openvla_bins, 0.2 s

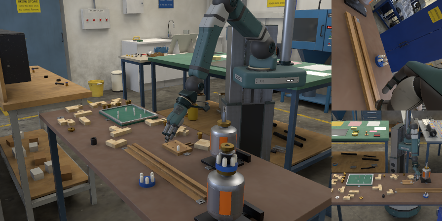R 14 109 1240, -29 87 40, -49 22 -84, 8, tips 15 31 124, 15 63 126, 7 43 74. Base. Camera 569, -2 -96 -29

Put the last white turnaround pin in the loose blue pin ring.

146 125 159 138 115 135 19 128 128 128 128 128 128 128 128 128 128 128 128
